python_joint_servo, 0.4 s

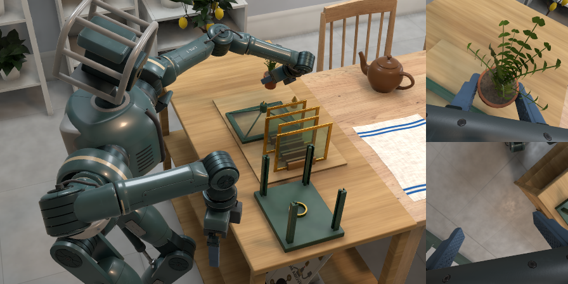R joints -13 128 31 104 -51 93 -150, 380 -330 335, 0 0 -100, 0 100 0, 110. L joints 97 59 -119 57 -107 107 134, 393 631 110, -56 46 -69, 64 77 -1, 54. Torso joints 349. Base. Camera 522 -1129 1321, -14 74 -66, 98 19 0
right.servo_j([-0.231, 2.242, 0.541, 1.810, -0.882, 1.619, -2.621])
right.gripper.move(0.110)
left.servo_j([1.687, 1.033, -2.069, 0.986, -1.864, 1.862, 2.340])
left.gripper.move(0.054)
torso.move(0.349)
base.move(0.000, 0.000, 0.000)

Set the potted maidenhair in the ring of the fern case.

left.servo_j([1.968, 1.072, -2.140, 1.285, -1.909, 2.010, 2.296])
left.gripper.move(0.049)
